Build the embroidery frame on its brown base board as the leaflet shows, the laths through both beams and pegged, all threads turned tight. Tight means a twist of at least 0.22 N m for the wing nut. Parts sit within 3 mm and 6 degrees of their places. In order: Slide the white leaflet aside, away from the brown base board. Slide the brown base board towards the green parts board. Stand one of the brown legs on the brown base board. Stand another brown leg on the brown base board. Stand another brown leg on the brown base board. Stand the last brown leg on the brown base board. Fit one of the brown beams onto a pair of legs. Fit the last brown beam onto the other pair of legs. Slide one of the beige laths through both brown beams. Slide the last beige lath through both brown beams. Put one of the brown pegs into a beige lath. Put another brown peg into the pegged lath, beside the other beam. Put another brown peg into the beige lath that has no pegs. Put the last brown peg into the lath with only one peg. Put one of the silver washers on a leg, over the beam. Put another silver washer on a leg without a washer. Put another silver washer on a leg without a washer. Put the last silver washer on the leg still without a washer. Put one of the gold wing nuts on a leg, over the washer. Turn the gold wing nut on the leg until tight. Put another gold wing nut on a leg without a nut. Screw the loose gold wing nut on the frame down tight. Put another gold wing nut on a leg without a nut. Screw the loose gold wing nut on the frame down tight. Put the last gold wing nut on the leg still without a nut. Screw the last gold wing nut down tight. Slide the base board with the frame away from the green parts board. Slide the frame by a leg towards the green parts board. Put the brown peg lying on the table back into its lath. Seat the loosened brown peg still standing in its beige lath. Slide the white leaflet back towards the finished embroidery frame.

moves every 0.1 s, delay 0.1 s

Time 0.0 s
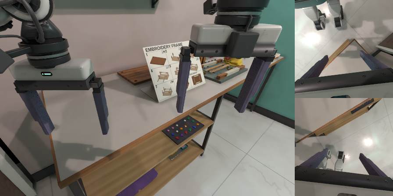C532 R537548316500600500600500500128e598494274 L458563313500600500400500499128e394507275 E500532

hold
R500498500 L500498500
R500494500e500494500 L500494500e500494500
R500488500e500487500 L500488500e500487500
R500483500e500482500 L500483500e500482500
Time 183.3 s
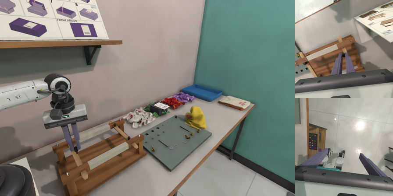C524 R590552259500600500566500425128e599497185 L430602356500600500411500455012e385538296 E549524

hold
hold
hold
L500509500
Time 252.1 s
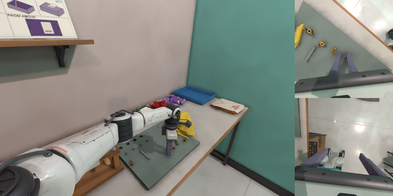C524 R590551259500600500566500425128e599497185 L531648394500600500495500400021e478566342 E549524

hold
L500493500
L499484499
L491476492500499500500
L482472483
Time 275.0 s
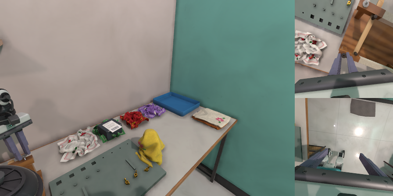C524 R590551259500600500566500425128e599497185 L371615357500600500469500405021e385523288 E549524

L500504500
L500505500
L500506500
L500506500
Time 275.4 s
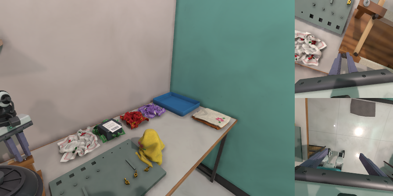C524 R590551259500600500566500425128e599497185 L371617358500600500469500405021e385524289 E549524

L499505500
L500505500
L500504500
hold
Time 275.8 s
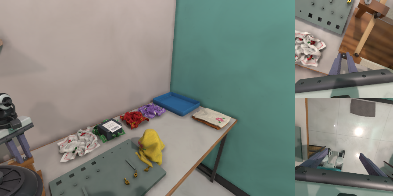C524 R590551259500600500566500425128e599497185 L371619358500600500469500405021e385524289 E549524

hold
L500501500500500500512
hold
hold
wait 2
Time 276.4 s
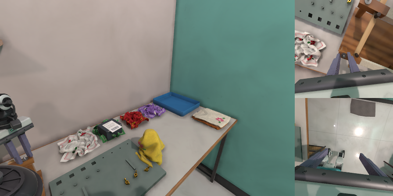C524 R590551259500600500566500425128e599497186 L371619358500600500469500405033e385524289 E549524

hold
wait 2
L501493500500500500497
L504485501500498500500
L519483506500491500500
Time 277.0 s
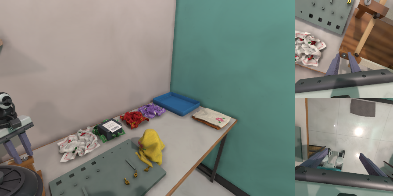C524 R590551259500600500566500425128e599497185 L372616358500600500470500405033e385523288 E549524

L537486511500484500500e505490506
L550494516500478500500
L556503518500475500500
L558509518500474499500
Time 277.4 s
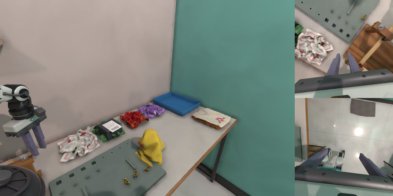C524 R590551259500600500566500425128e599497186 L392613364499600500501500400030e389518294 E549524

L558512518500474499500
L559513515500474500500e510506528
L560513512500473500500
L560513508501473499500
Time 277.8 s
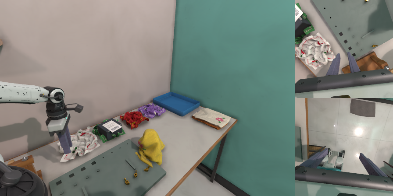C524 R590551259500600500566500425128e599497185 L418619371499600500540500408030e394520307 E549524

L560513503501473499500
L560512499500472500500
L560513495500472500500
L560513490501473499500
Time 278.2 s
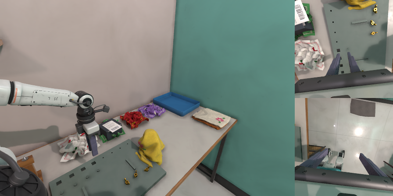C524 R590551259500600500566500425128e599497186 L442624371499600499570500429030e398525316 E549524

L559512487501474499500
L559512485500474500500
L558513484500474500500
L554512485500475499500
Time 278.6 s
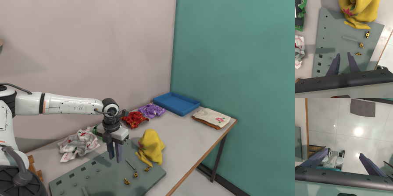C524 R590551259500600500566500425128e599497185 L471630364499600500594501466030e408542330 E549524

L547510487500478499500
L535507491500484500500
L521504495500490500500
L510502497
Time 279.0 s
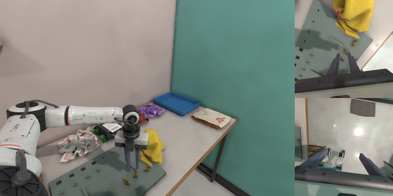C524 R590551259500600500566500425128e599497185 L487633360499600500600501491030e417555336 E549524

hold
hold
hold
hold
L499508500
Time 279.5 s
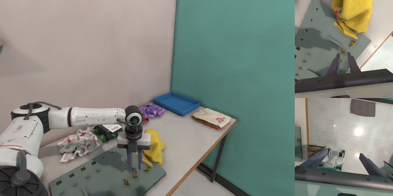C524 R590551259500600500566500425128e599497185 L488633360500600500600500491030e417556336 E549524

L499516500
L500520500500501500500
L500520500
L500518500
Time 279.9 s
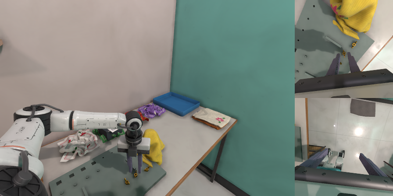C524 R590551259500600500566500425128e599497185 L488641360500600500600500491030e418558336 E549524

L499516500e502501501
L500512500
L500507501
hold
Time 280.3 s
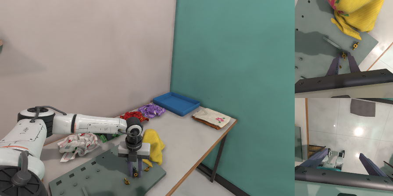C524 R590551259500600500566500425128e599497185 L487647360500600500600500491030e419559336 E549524

hold
hold
L500500500500500500470
hold
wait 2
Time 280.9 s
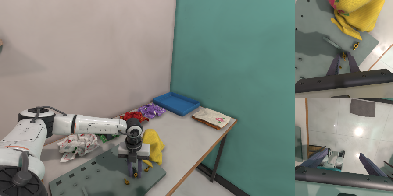C524 R590551259500600500566500425128e599497185 L487647360500600500600500491020e419559336 E549524

hold
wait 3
L500492500
L497483500500498500500
L484475500500489500500
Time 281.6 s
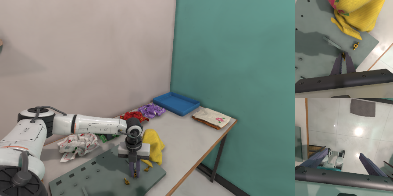C524 R590551259500600500566500425128e599497185 L487646360500600500600500490014e419558336 E549524

L470472500500479500500
L458474500500471500500
L450478500500466500500
L447483500499465500500
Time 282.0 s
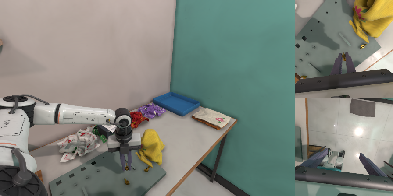C524 R590551259500600500566500425128e599497185 L472633360500600501596500526014e406539328 E549524

L447486500499464500500
L447487500500464500500e484462470
L446487500500464500500e486468469
L447487500500464500500e489472470
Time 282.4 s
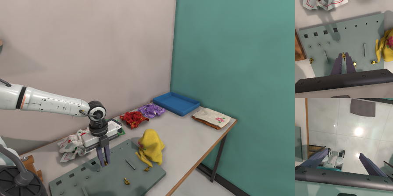C524 R590551259500600500566500425128e599497185 L452628360500600500573499569014e400524318 E549524

L447488500499464501500e492477473
L447488500499465501500e493481475
L446488501500465500500e494484476
L446488501500464500500e496487479
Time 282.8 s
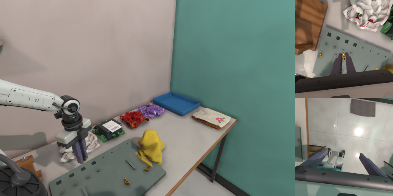C524 R590551259500600500566500425128e599497185 L425621360500600500519500598014e395512303 E549524

L447488500500464501500e497490482
L447487500500464501500
L447487500500464501500
L447488500500464501500
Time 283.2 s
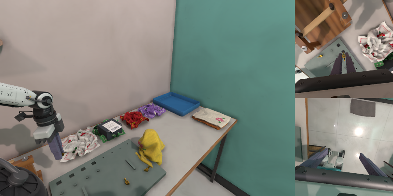C524 R590551259500600500566500425128e599497185 L404617360500600501470500595014e394509297 E549524

L448488500500465500500
L451489500500468500500e498503498
L457490500500472501500e497505499
L470493500500479501500e499503502
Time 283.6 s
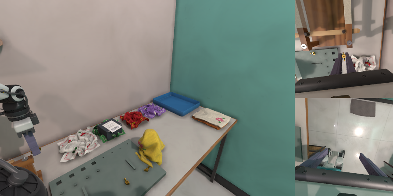C524 R590551259500600500566500425128e599497185 L379610360500600501422500562014e393509294 E549524

L482496500500488501500
L491499500499495501500
L497499501500498500500
hold
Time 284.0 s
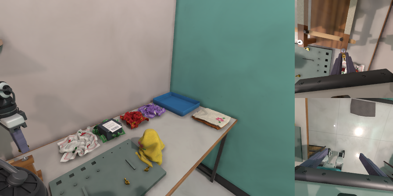C524 R590551259500600500566500425128e599497185 L372609360499600500412500548014e393509295 E549524

L501500500
L501501499
L499504497
L498508496
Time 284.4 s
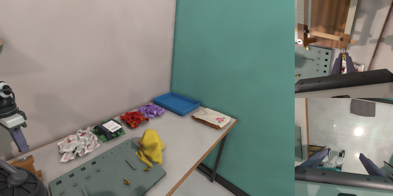C524 R590551259500600500566500425128e599497185 L372609360500600501412500548014e393509295 E549524

L498510495
L499509496
L499507497
L499505498499500500500
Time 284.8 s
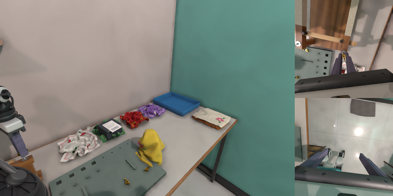C524 R590551259500600500566500425128e599497185 L371613358500600501412500548014e392510295 E549524

L500503500
hold
hold
hold
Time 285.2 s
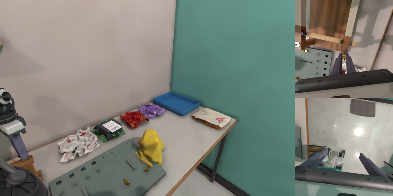C524 R590551259500600500566500425128e599497185 L371614358500600500412500548014e392511295 E549524

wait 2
L499501500
L499502500
L499503500
L499504500
L500505500
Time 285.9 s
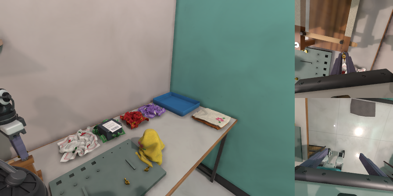C524 R590551259500600500566500425128e599497186 L371615358500600500412500548014e392511296 E549524

L500506500
L500505500
L500504500
hold
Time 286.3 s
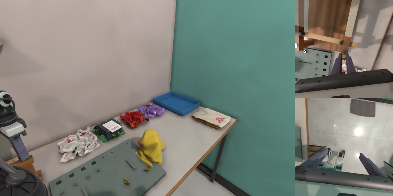C524 R590551259500600500566500425128e599497186 L370617358500600500412500548014e392512296 E549524

hold
hold
L500503500500518500500
L500503500500537500500e493509493
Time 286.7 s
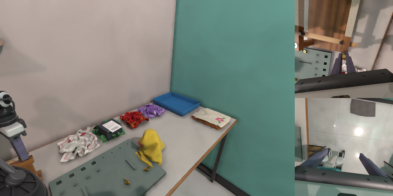C524 R590551259500600500566500425128e599497186 L370617358500600500414500551014e392512296 E549524

L500504500500548500500
L500504500500553500500
L500504500500555500500e492513492
L500504500500555500500e492514492
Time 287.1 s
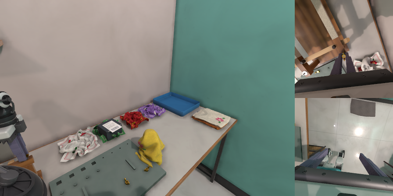C524 R590551259500600500566500425128e599497186 L370617358500600500481500598014e388517292 E549524

L500504500500555500500e493514494
L500504500500555500500e494513495
L500504500500555500500e495511496
L500504500500555500500e495512496
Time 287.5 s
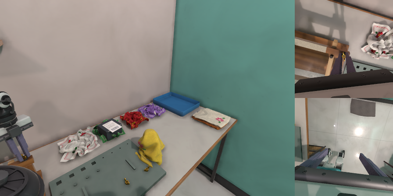C524 R590551259500600500566500425128e599497186 L370617358500600500559500581014e385522289 E549524

L500504500500556500500
L500504500500556500500
L500504500500555500500
L500504500500555500500e497510497
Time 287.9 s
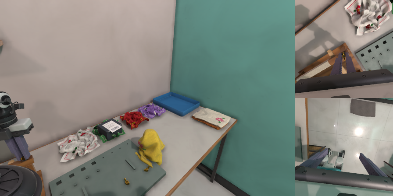C524 R590551259500600500566500425128e599497186 L371617358500600500598500520014e384525288 E549524

L500504500499555500500e497512497
L499504500499555500500e497512498
L499504500500556500500
L499504500500556500500
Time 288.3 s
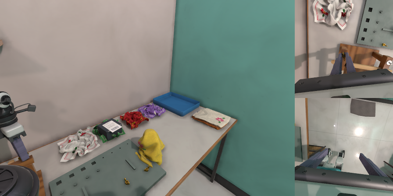C524 R590551259500600500566500425128e599497186 L371617358500600500574500432014e383530286 E549524

L500504500500555501500
L499504500500555501500e498509498
L499504500500555500500e498509498
L499504500500555500500e498509499
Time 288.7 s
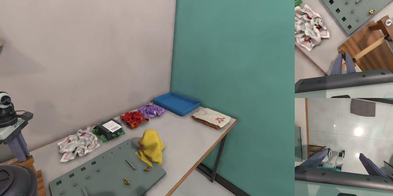C524 R590551259500600500566500425128e599497186 L371617358500600500500500400014e382533285 E549524

L499504500500555500500e498509499
L499504500500554500500e499506500
L499504500500550500500e499506500
L499504500500543501500
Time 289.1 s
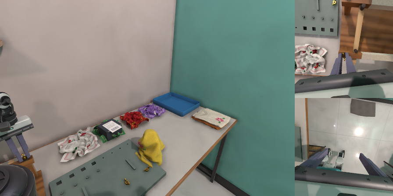C524 R590551259500600500566500425128e599497186 L371617358500600500428501431014e382536285 E549524

L499504500500526501500
hold
hold
hold
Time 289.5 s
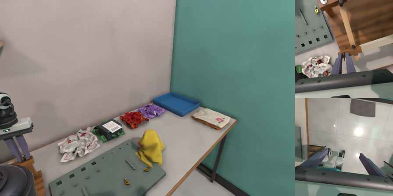C524 R590552259500600500566500425128e599497186 L371618358500600501414500449014e381536285 E549524

L500501501
hold
hold
L499501500
L500500500
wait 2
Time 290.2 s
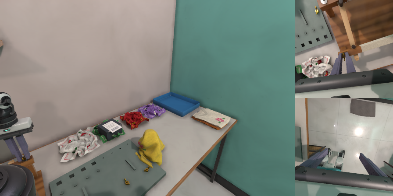C524 R590552259500600500566500425128e599497185 L371618358500600500414500449014e382536284 E549524

hold
L500500500500500500530
hold
hold
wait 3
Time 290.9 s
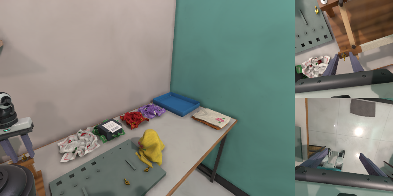C524 R590552259500600500566500425128e599497185 L371618358500600500414500449044e382536284 E549524

L500501500500495500500
L499502500500477500500
L499503500500459500500
L500502500500449500500e501497502
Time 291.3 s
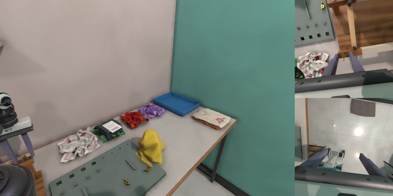C524 R590552259500600500566500425128e599497185 L371618358500600500436500423044e382535285 E549524

L500500500500446500500
L500499500500446499500
L500499500500446500500e500497501
L500500500500446500500
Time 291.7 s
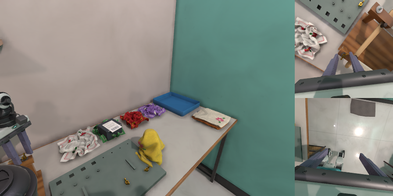C524 R590551259500600500566500425128e599497185 L370618357500600500503500400044e382532286 E549524

L500501500500446500500
L500500500500445500500
L501499500501445500500e501495501
L500499500500446500500
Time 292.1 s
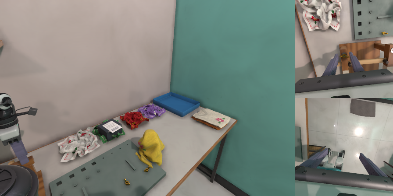C524 R590552259500600500566500425128e599497185 L371619358500600500577500436044e383531287 E549524

L500499500500446500500
L500500500500446500500
L500500500500446500500e502493502
L500499500500446500500
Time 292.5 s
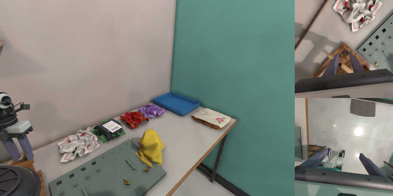C524 R590551259500600500566500425128e599497185 L370618357500600500599500513044e384527288 E549524

L500499500500446500500
L500500500500446501500e504490503
L500500500500445501500
L500499501500445500500
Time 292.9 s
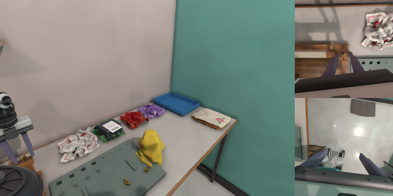C524 R590552259500600500566500425128e599497185 L371618357500600500557500582044e385523289 E549524

L500499500500446500500e504492504
L500500500500446500500
L500500500500446500500
L500499500500446500500
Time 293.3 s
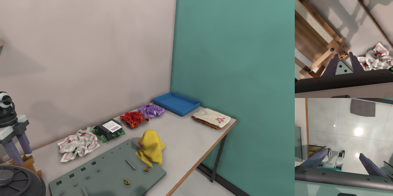C524 R590551259500600500566500425128e599497185 L371617358500600500467500594044e388517293 E549524

L500499500500446500500e506490506
L500500500500446500500
L500500500500446500500
L501500500500448500500e508490508
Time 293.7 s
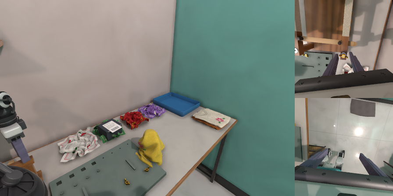C524 R590552259500600500566500425128e599497185 L370617358500600500412500548044e391514295 E549524

L501500500500454500500
L500500500500473500500
hold
hold
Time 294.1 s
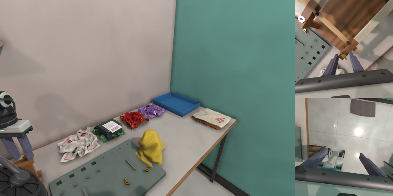C524 R590552259500600500566500425128e599497185 L371617358500600500400500496044e394510298 E549524

L500500500500500500460
L500500500500500500460
L500500500500500500460
hold
L500500500500500500475
